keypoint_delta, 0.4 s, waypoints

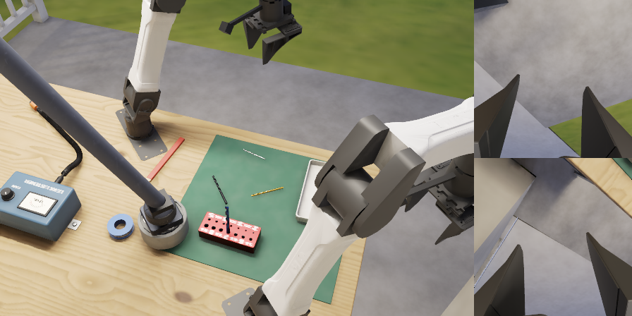R 323 703 454, -1 100 2, -48 -2 88, 75. L 40 706 975, 7 100 0, -45 3 89, 75. Camera 819, -1 75 66, 100 2 0

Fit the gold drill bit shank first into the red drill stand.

L505503491511499478488500523
